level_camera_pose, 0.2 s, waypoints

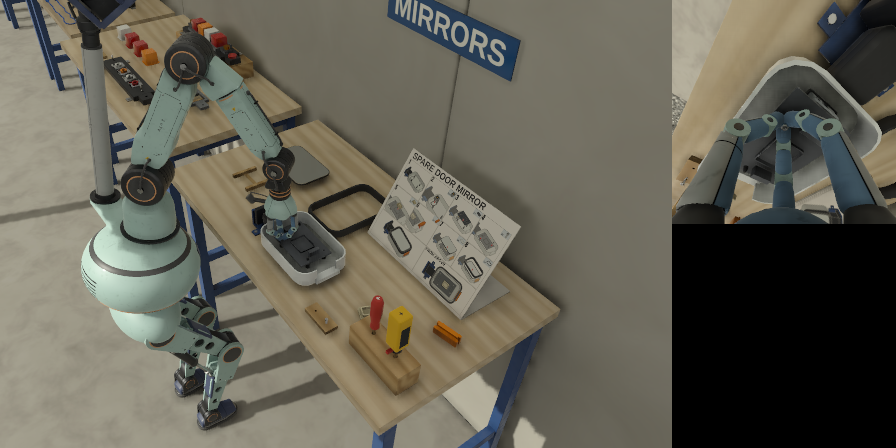R -131 1174 1310, 0 100 0, 70 0 71, 0, tips 0 -8 146, 8 4 146, -7 3 146. Base. Camera 1241, 2 65 76, 100 -2 0
R467794578500600500570500571000t500500500i500500500m500500500 B500500500

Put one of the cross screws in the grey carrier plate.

R467794578500600500570500571003t500498500i502502500m498502500
